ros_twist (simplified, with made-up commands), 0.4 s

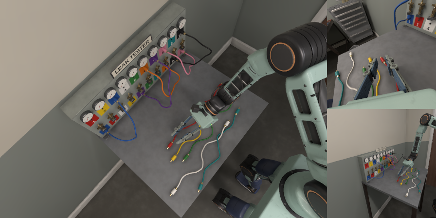R 469 79 68, 25 79 -55, 95 -30 0, 29. Base. Camera 319 224 938, 30 -21 -93, -75 -65 -10

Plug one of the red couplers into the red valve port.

twist: {linear: {x: 0.026, y: 0.047, z: -0.044}, angular: {x: -0.01, y: 0.00, z: 0.66}}
gripper: {position: 0.029}
cmd_vel: {linear: {x: 0.000, y: 0.000}, angular: {z: 0.000}}
